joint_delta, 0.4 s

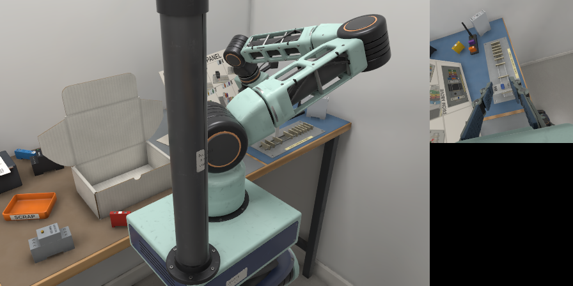R joints -68 -67 -93 124 -105 81 -74, 281 -453 128, 1 -54 -84, -100 1 -2, 44. Torso joints 431. Base. Camera -419 376 617, 67 -56 -49, -65 -76 0

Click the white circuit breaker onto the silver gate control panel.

R494498453500468477514490 B500500500
